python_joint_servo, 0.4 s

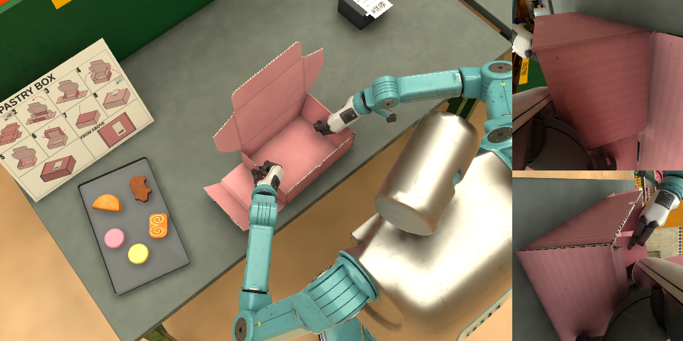R joints 56 50 -70 110 59 -35 -49, 514 -131 43, 59 3 -80, -5 100 0, 25, tips 15 28 124, 21 70 125, 4 66 125. L joints 22 35 -37 116 28 -41 -58, 520 120 48, 81 5 -58, -6 100 1, 0, tips 15 -38 124, 17 -49 125, 6 -45 63. Torso joints 266. Base. Camera -55 454 1527, 35 -20 -91, -61 -79 -6
right.servo_j([0.986, 0.881, -1.228, 1.916, 1.031, -0.612, -0.853])
right.gripper.move(0.025)
right.move_thumb(0.015, 0.028, 0.124)
right.move_index(0.021, 0.070, 0.125)
right.move_middle(0.004, 0.066, 0.125)
left.servo_j([0.388, 0.610, -0.646, 2.025, 0.495, -0.708, -1.012])
left.gripper.move(0.000)
left.move_thumb(0.015, -0.038, 0.124)
left.move_index(0.017, -0.049, 0.125)
left.move_middle(0.006, -0.045, 0.063)
torso.move(0.266)
base.move(0.000, 0.000, 0.000)

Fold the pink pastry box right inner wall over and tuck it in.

right.servo_j([0.953, 0.898, -1.220, 1.931, 0.968, -0.572, -0.844])
right.gripper.move(0.009)
right.move_thumb(0.016, 0.037, 0.121)
right.move_index(0.021, 0.062, 0.123)
right.move_middle(0.004, 0.059, 0.124)
left.servo_j([0.386, 0.609, -0.646, 2.024, 0.491, -0.706, -1.012])
left.move_thumb(0.019, -0.066, 0.110)
left.move_index(0.024, -0.018, 0.106)
